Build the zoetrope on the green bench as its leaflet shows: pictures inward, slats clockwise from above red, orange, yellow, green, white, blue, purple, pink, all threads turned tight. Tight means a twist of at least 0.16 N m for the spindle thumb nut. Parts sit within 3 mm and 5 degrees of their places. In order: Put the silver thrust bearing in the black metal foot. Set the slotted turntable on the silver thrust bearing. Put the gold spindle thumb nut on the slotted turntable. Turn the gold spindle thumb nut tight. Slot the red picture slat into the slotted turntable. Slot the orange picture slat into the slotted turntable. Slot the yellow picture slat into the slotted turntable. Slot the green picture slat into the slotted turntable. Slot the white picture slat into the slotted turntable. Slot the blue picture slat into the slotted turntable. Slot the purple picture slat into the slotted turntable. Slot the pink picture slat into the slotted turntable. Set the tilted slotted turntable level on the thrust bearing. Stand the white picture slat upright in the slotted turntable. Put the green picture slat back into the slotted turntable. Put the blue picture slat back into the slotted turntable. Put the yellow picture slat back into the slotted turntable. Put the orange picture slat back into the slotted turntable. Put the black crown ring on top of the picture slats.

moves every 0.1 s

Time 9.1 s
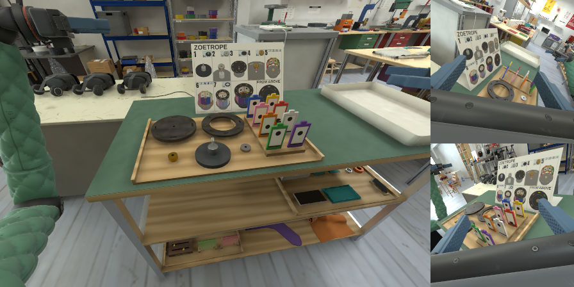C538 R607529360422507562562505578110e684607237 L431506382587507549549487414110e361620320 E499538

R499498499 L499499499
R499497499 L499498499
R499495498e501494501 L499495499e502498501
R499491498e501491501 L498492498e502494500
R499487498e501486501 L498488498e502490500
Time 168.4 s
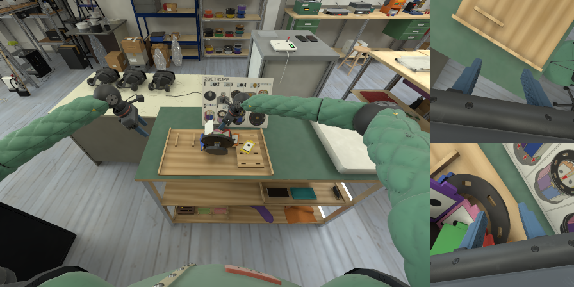C547 R509666437457589516538501592051e626581349 L421636395530594516530506405053e324597286 E500548

L555492491503507512500
L556492491504507512500
L554491491504506512500
L554491491504506512500
L556491491505507512500
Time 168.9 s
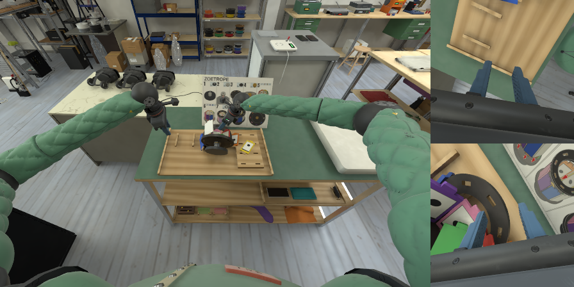C547 R508666436457589516538501592051e625581348 L449632391512597520516519403034e339604307 E500548

L555491492505507511500
L555491492505506511500
L555492492505506511500
L557493492506506510500e548495546
L557495493506506509500e544475549
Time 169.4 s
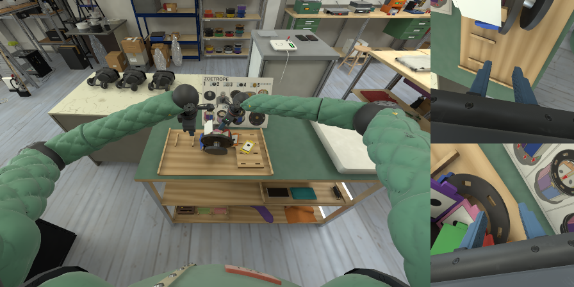C547 R508666436457589516538501592051e625581348 L477629387496595530501530405034e361606329 E500548

L557498494506505509500e544467549
L554502495504504507500e546467544
L552505496503504505500e545471538
L544505498503503504500e541472532
L531507499503502503500e531486520
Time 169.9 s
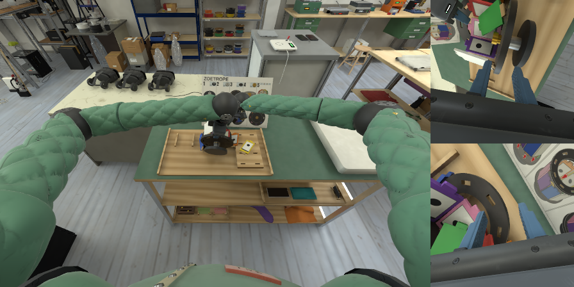C547 R507666436457589516538502592051e624581348 L502631386487592537490536407034e383589350 E500548

L516509502
L504512503500501500500
L498508502
hold
hold
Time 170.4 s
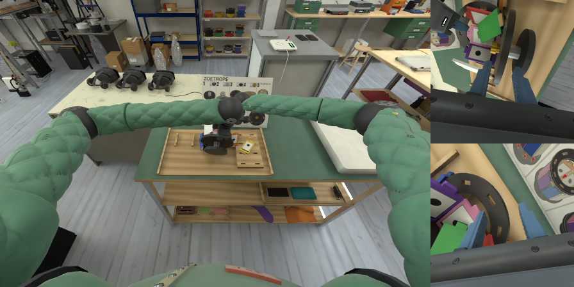C547 R508666436457589516538501593051e625581348 L505635387487592538489537408034e387589352 E500548

hold
hold
hold
L498499499
hold
L498499499
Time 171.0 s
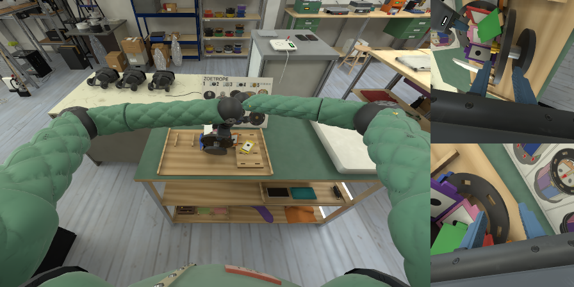C547 R508666436457589516538501593051e625581348 L504635387487592538489537408034e387589352 E500548

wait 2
L499498499
L499501500
L498507503
L498512504
L497513505
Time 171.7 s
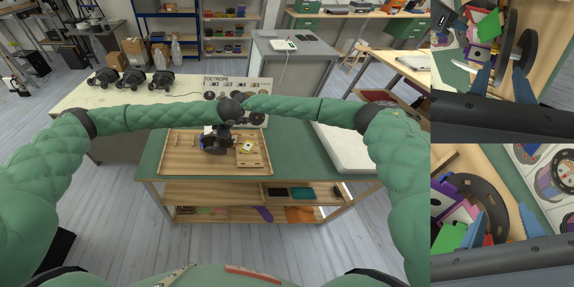C547 R508666436457589516538501593051e625581348 L504638389487592538489536408034e386590352 E500548

L498514505
L497514506
L498514505
L498513505
L498509503
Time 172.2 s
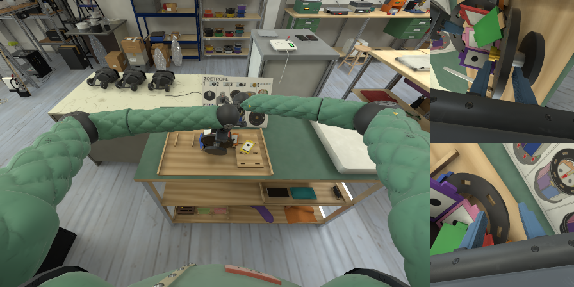C547 R508666436457589516538501593051e625581348 L503646392487592538489536408034e386593350 E500548

hold
hold
L500498499500500499466
hold
hold
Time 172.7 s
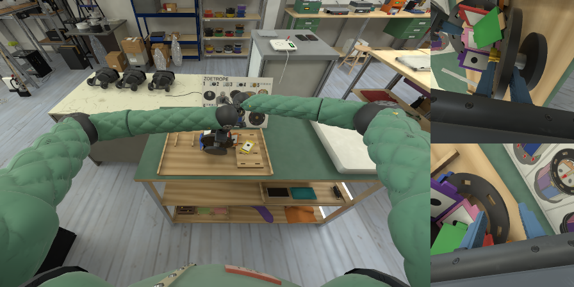C547 R508666436457589516538501593051e625581348 L503647393487592538489536407013e386594350 E500548

hold
hold
hold
hold
hold
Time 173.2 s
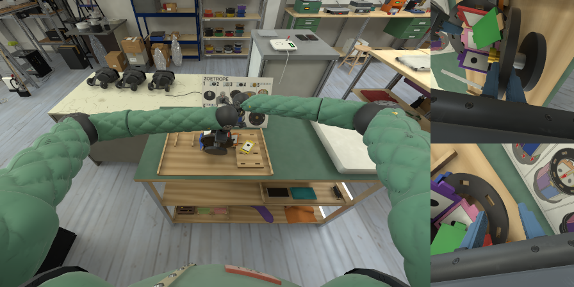C548 R508667436457589517539500592050e624581348 L503647392487592538489537408012e386594350 E500548

hold
R501489498
R502477497e499491503 L499499500
R505462496e504483502
R508455494500500500476
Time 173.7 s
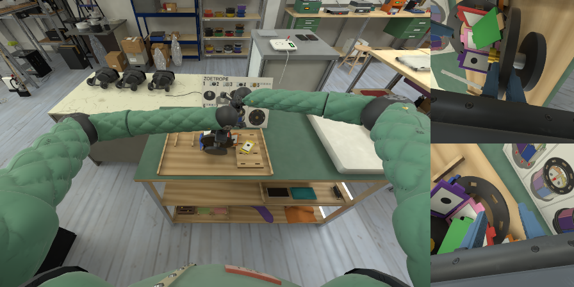C548 R509656435458589518539500592051e627575347 L503647392488592538490537408012e386594350 E500548

R519456488500501499500
R530462480500502499500 L499499500500501500500
R540473474500502499500 L498497498502504498500
R545480471499502499500 L496496497504507496500
R545485470499503499500e535491473 L495495496506509494500
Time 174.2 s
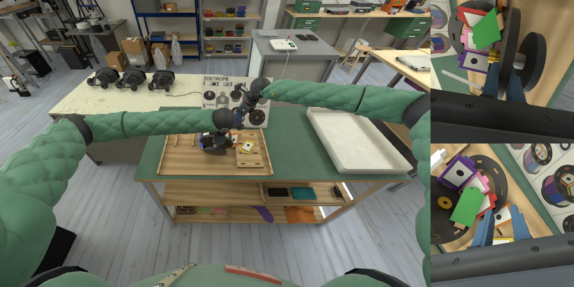C548 R527641424459589519542500591027e645566337 L501647391493591541485540410012e382594348 E500548

R545486469499503499500e534491471 L494493496506510493500
R546485469499503499500e534492468 L494492494507511493500
R546484469499503499500e532493467 L492491493506511495500
R545485469500503499500e531492466 L492492493506510496500
R546486469500503499500 L492493493505510497500
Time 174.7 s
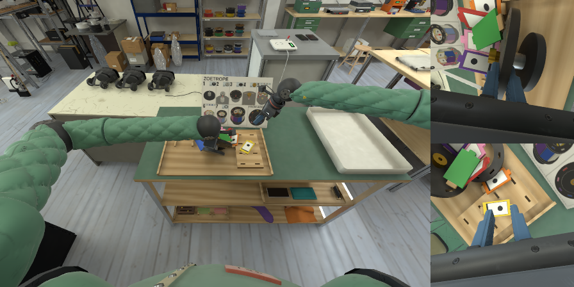C548 R551633409462590521547499588027e665559317 L499647389512586550474551418012e369593341 E500548

R542486471499502499500 L493492493506511497500
R540486473499502499500 L492492493506511497500
R529490479499502499500 L492494493506511497500
R520493485 L491494493506511497500
R509496493 L490494494506511497500
